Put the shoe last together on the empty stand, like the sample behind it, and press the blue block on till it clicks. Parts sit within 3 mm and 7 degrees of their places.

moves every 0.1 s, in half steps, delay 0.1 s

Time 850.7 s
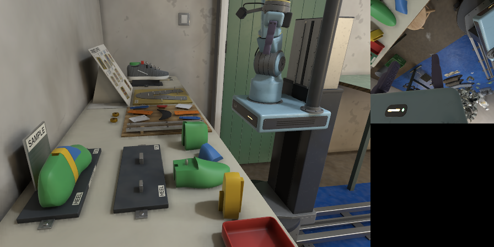C521 R557515427490599501531502595072e576439503

hold
R490506499498498499500
R476514500498496496500
R455528501496490489500
R435542499493484483500
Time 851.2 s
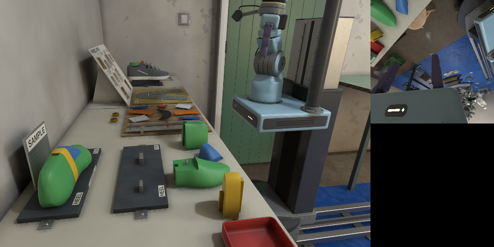C521 R554517427492600500529503596072e574439502

R421550500493482481500
R418552500493482481500
R416552499493482481500
R415552501493482481500
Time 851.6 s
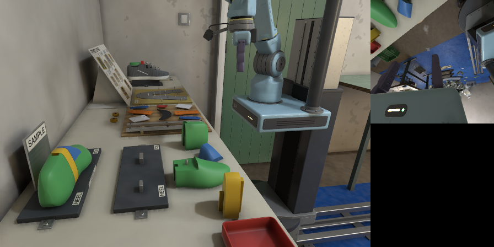C521 R537528426507600495516504599072e561444500

R416552502494482479500
R418552503494482479500
R419554502496482480500
R419554502497480479500
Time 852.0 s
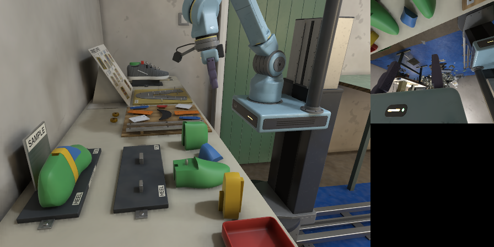C521 R519539426523597493503507600072e542455498

R419556502498480477500
R421556503500482479500
R426556503499480480500
R429558502500480479500
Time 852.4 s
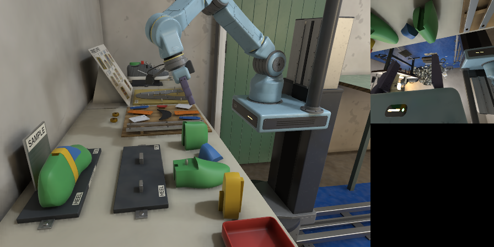C521 R502551427539592496490508599072e524472494

R449550501500484482500e451594477
R473536501500488487500e460576494
R489518501501494493500e474548506
R496508502500498497500
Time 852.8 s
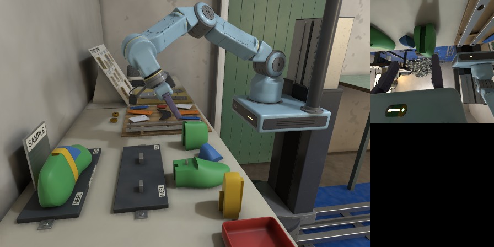C521 R493560427550586501480510597072e513492490

hold
R500500500
hold
hold
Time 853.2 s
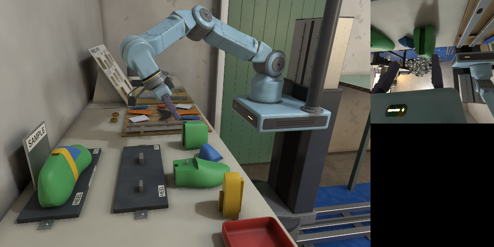C521 R492560427551586501480511597072e511495491

R502502501
R510514506
R521528513500502500500
R525550514
R525568511500502500500
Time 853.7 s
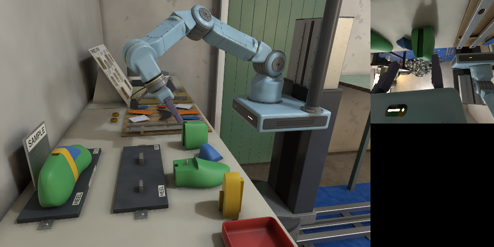C521 R494564428551586501480511597072e511494493

R520568501
R517556493
R511538491
R505524494
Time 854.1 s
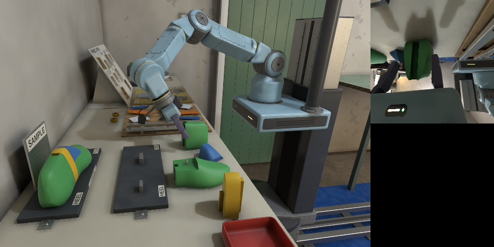C521 R499577429551586501481510598072e508499494

R503512497
hold
hold
hold
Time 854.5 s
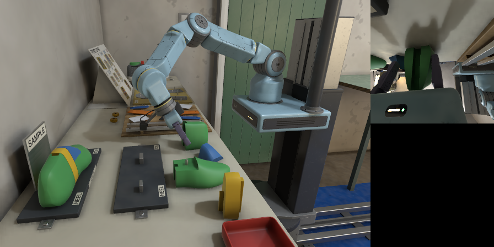C521 R500580428551586501481510598072e508501493

R500500500500500500460
R500500500500500500460
R500500500500500500460
R500500500500500500460
R500500500500500500490
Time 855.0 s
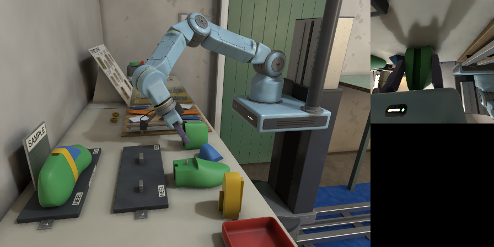C521 R500580428551586501481511598056e508501493

R500500500500500500490
R500490500500500500490
R500474500
R498460490500508500500
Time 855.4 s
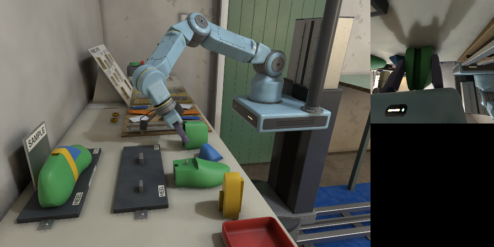C521 R500580428551586501481510598055e508500493

R494456476500522500500
R492460467498534499500
R490466460498538499500
R488472455498538499500
